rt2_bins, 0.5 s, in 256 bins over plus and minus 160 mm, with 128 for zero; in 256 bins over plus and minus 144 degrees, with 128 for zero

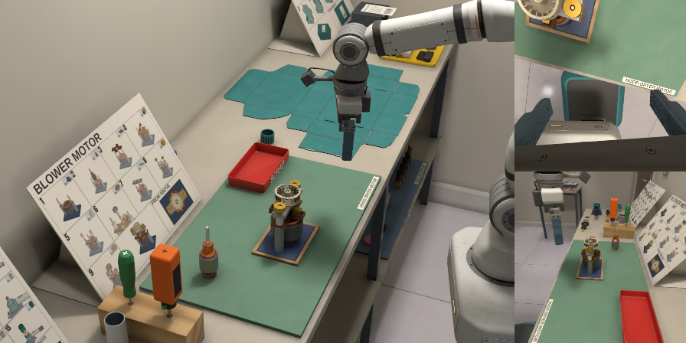R 434 -45 235, 0 0 -100, 10 -99 0, 110. Camera 421 1345 1067, 12 -82 -55, -99 -14 0

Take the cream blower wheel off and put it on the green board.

0 188 173 126 128 128 162 0
